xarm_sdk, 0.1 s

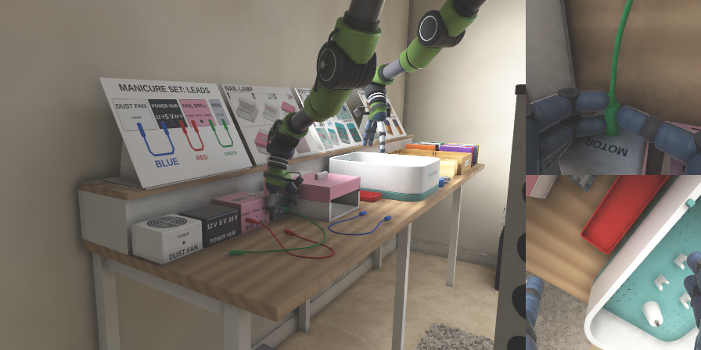R 658 -248 203, 5 0 -100, 92 -39 5, 126, tips 0 -75 146, 12 74 147, -12 74 147. L 574 185 30, 14 -32 -94, -29 89 -35, 6, tips 0 11 128, 12 -12 130, -12 -12 130. Base. Camera -458 824 355, 86 -47 -17, -48 -88 0
right.set_servo_cartesian([658.0, -248.0, 202.8, 177.4, -1.4, 67.3])
right.set_gripper_position(850)
right.move_thumb(0.0, -74.9, 145.6)
right.move_index(11.5, 73.8, 146.7)
right.move_middle(-11.5, 73.8, 146.7)
left.set_servo_cartesian([573.9, 184.8, 29.7, -159.7, 2.0, -161.0])
left.set_gripper_position(39)
left.move_thumb(0.0, 11.1, 127.8)
left.move_index(11.5, -11.8, 130.4)
left.move_middle(-11.5, -11.8, 130.1)
base.move(0.0, 0.0, 0.0)

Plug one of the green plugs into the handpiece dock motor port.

right.set_servo_cartesian([657.8, -248.2, 202.9, 177.4, -1.4, 67.3])
right.move_thumb(0.0, -74.8, 145.6)
right.move_index(11.5, 73.6, 146.7)
right.move_middle(-11.5, 73.6, 146.7)
left.set_servo_cartesian([573.0, 184.2, 29.2, -159.8, 2.0, -161.1])
left.set_gripper_position(141)
left.move_thumb(0.0, 20.3, 129.3)
left.move_index(11.5, -19.5, 130.8)
left.move_middle(-11.5, -19.4, 130.5)
